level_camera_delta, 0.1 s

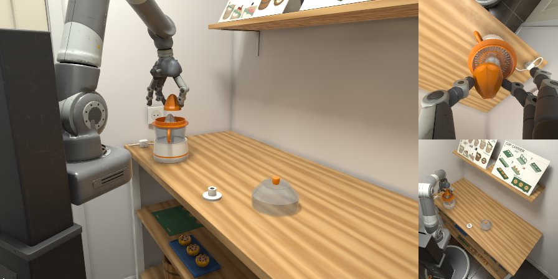R -149 188 1274, 9 98 16, -87 0 49, 56, tips 0 -41 176, 30 94 176, 0 38 178, -30 95 176. Camera 434, 0 26 96, 100 -1 0

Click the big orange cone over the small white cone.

R488503506500498501485t500514497i500500500m500479495r500500500
